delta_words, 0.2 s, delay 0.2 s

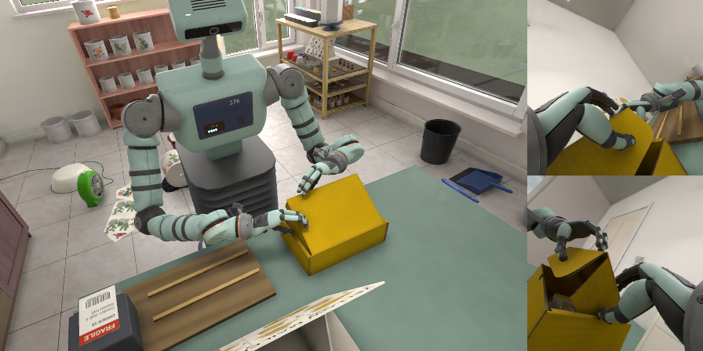R 32 581 546, 79 60 12, 61 -76 -23, 42, tips 13 12 104, 17 66 105, 4 67 105. L 58 538 626, -62 60 -51, 23 76 60, 50, tips 14 -8 104, 17 -71 105, 3 -70 105. Base. Camera 1467, -5 60 80, 100 9 0

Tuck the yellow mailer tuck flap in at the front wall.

R right 4 down 6 away 2 tipnear 4 tipleft 10 open 9t498491500i501498500m500500500 L right 3 down 15 near 7 tipaway 0 open 1t498500500i500500500m500500500 B500500500
